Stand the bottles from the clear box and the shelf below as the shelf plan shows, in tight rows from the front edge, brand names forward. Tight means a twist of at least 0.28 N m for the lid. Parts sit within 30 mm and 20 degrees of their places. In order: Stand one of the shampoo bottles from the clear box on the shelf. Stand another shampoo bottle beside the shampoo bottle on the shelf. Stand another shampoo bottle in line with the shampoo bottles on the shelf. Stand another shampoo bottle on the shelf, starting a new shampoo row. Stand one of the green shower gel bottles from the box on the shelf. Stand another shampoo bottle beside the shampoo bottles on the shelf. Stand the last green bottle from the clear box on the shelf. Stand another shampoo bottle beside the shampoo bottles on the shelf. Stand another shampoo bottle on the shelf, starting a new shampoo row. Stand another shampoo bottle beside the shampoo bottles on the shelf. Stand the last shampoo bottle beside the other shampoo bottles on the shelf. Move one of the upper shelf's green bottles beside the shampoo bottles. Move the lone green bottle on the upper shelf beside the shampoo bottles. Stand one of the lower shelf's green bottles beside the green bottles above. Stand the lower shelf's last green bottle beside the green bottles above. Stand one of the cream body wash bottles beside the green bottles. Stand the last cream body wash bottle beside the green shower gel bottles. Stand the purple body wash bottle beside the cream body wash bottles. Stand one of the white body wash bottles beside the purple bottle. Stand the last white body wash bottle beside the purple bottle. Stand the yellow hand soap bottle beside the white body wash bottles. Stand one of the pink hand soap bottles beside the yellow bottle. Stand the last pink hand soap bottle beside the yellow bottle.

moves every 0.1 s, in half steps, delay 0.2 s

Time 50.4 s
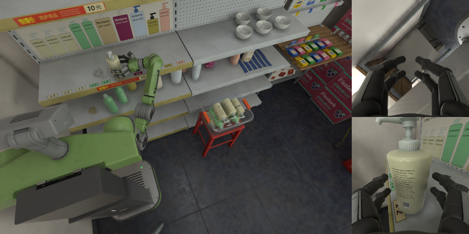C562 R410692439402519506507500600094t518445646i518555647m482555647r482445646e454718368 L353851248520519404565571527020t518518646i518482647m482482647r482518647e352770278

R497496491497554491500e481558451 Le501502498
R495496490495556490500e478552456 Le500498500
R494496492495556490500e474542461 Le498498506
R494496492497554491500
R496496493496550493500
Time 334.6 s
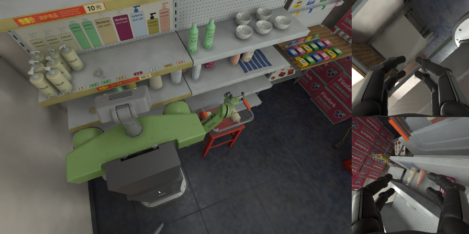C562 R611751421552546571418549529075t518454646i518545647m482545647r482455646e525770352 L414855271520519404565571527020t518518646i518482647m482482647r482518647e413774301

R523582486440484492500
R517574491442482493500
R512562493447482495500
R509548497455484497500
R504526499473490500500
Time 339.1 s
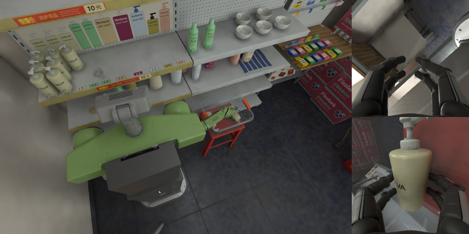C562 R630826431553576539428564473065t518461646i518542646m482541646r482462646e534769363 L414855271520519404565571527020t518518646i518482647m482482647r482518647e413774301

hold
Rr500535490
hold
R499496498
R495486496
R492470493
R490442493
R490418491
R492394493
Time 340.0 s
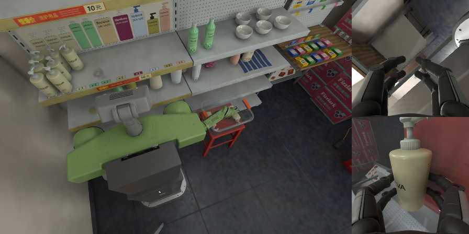C562 R629821430553576538428564472065t518462646i518542646m482541646r482463646e532770362 L414855271520519404565571527020t518518646i518482647m482482647r482518647e413774301

R493380494
R495374496
R497374497
R497372497
R497370497
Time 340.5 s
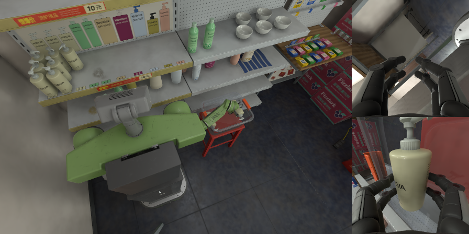C562 R627793429553576539428564473065t518462646i518542646m482541646r482463646e533768363 L414855271520519404565571527020t518518646i518482647m482482647r482518647e413774301

R499362498
R498358499
R498368499
R499394498
R501436498
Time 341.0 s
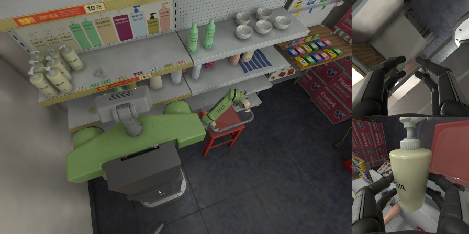C562 R627760428553576538428564473065t518462646i518542646m482541646r482463646e542758369 L414855271520519404565571527020t518518646i518482647m482482647r482518647e413774301

R501472498
R498492499
hold
Re507514504
hold
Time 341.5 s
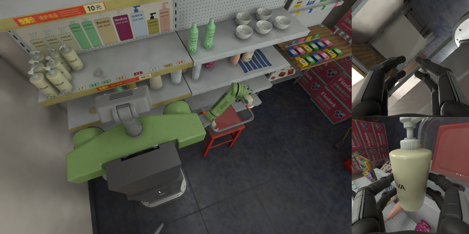C562 R627752429553576538428564473065t518462646i518542646m482541646r482463646e545755371 L414855271520519404565571527020t518518646i518482647m482482647r482518647e413774301

R497494497501500498500 B500497500
Re505504504 B500487500
B500473500
B500460500
B500450500
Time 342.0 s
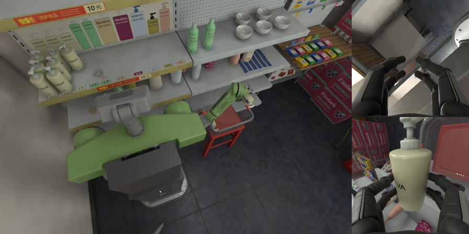C562 R630751430554575539429565473065t518462646i518542646m482541646r482463646e551756373 L418856272520519404566570527020t518518646i518482647m482482647r482518647e418774302

B500444500
B500444499
B500448499
B500455500
B500466500
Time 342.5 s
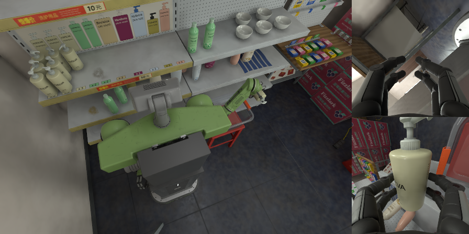C562 R658753439553576538428564473065t518462646i518542646m482541646r482463646e577756382 L445855282519519404565571527020t518518646i518482647m482482647r482518647e444774312

B500480500
hold
hold
hold
hold
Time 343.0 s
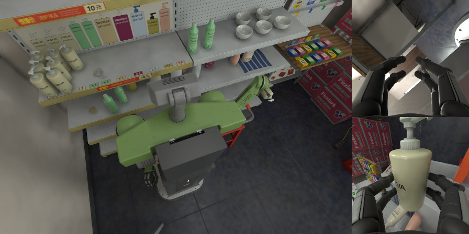C562 R667752443553575539429564473065t518462646i518542646m482541646r482463646e585756385 L454855285519519404565571527020t518518646i518482647m482482647r482518647e453774315

hold
hold
hold
hold
hold
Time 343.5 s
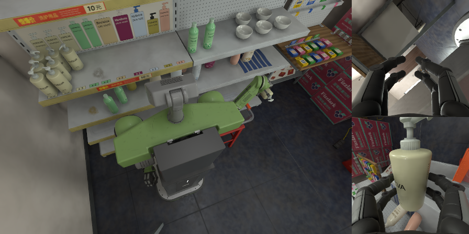C562 R667752443553575539428564473065t518462646i518542646m482541646r482463646e586756385 L454855285519519404565571527020t518518646i518482647m482482647r482518647e453774315

hold
R490464512503496497500
R482428526507492492500
R470394539510488486500
R460384544512484487500
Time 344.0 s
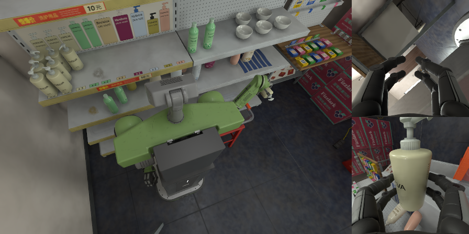C562 R665746445554573542431567472065t518462646i518542646m482541646r482463646e586754387 L454855285519519404565571527020t518518646i518482647m482482647r482518647e453774315

R453376546513482485500
R446380547513482485500
R441382543513482485500
R434384539513482485500
R427386537513482485500
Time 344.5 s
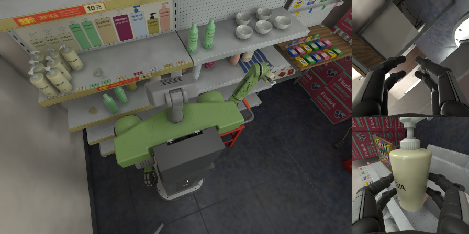C562 R653716458555561557445578471065t518462646i518542646m482541646r482463646e588743396 L454855285519519404565571527020t518518646i518482647m482482647r482518647e453774315

R419390532515482486500
R414394529517482486500
R409398525517482486500
R404404522517480486500
R399408518518480489500
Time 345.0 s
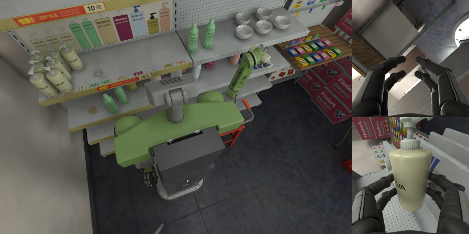C562 R632688468552545573460588474065t518462646i518543646m482541646r482463646e584733405 L454855285519519404565571527020t518518646i518482647m482482647r482518647e453774315

R394414512519480491500
R391418509519480491500
R386424506519478493500
R380430502520478496500
R378438497521478500500
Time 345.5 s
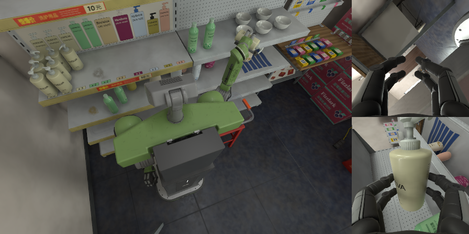C562 R604666473540528587471594482065t518462646i518543646m482541646r482463646e575725412 L454855285519519404565571527020t518518646i518482647m482482647r482518647e453774315

R376444495522476504500
R373452493521474508500
R371460491519472512500
R368468488518470518500
R369476486514470523500
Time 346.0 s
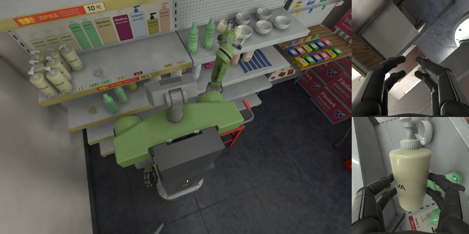C562 R571653472519513597469595494065t518462646i518543646m482541646r482463646e560721416 L454855285519519404565571527020t518518646i518482647m482482647r482518647e453774315

R367482485510468528500
R367490485505466533500
R367498485497466537500
R369506486492464539500
R369512486487464544500
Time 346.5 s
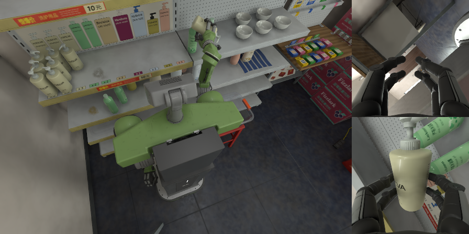C562 R535650470489507599447584488065t518462646i518543646m482541646r482463646e542722415 L454855285519519404565571527020t518518646i518482647m482482647r482518647e453774315

R371516485480466546500
R374520483472468546500
R386520483471472541500
R431514488480482525500
R476504495493492510500
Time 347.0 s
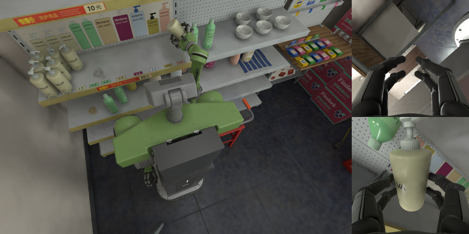C562 R501655466457514589427553457065t518462646i518542646m482541646r482463646e528723409 L454855285519519404565571527020t518518646i518482647m482482647r482518647e453774315

R501498498
hold
R495498496498498501500
R459508490485490516500
R419518484469484533500
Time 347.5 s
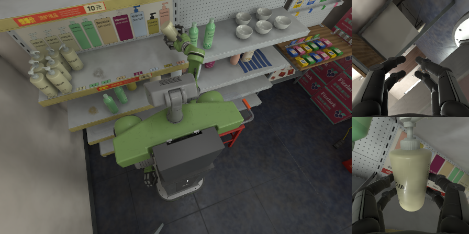C562 R497656465453515587426547452065t518462646i518542646m482541646r482463646e527723408 L454855285520519404565571527020t518518646i518482647m482482647r482518647e453774315

R398522478459480538500
R399522476455480539500
R407522476451484538500
R411520476450486535500
R414520474450488533500
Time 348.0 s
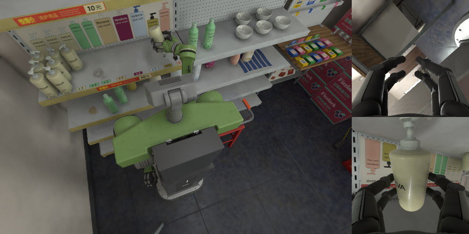C562 R473662461435526571427501432065t518462646i518542646m482541646r482462646e520722403 L454855285520519404565571527020t518518646i518482647m482482647r482518647e453774315

R418518474449490533500
R420516474447492532500
R422514475445494530500e476492497
R424514473443496529500
R426512474444498527500
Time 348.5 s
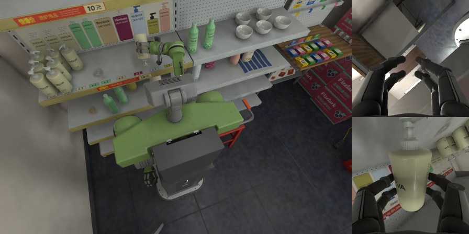C562 R450668454421534550439449439065t518461646i518542646m482541646r482462646e514719400 L454855285520519404565571527020t518518646i518482647m482482647r482518647e453774315

R428510474445500525500
R430510475443502525500
R432508476441502524500
R434508476441504522500
R435506479443506523500
